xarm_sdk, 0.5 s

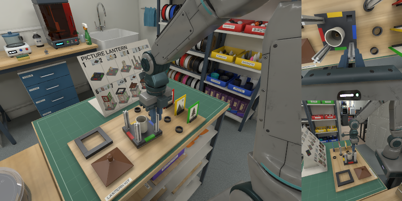R 450 34 98, 0 -1 -100, 20 -98 1, 15. Camera 49 236 492, 75 -34 -57, -43 -90 -2
arm.set_servo_cartesian([450.0, 34.5, 98.0, 179.7, -0.2, 11.4])
arm.set_gripper_position(120)

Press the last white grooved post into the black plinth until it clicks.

arm.set_servo_cartesian([449.5, 35.3, 109.6, 179.7, -0.2, 11.4])
arm.set_gripper_position(220)
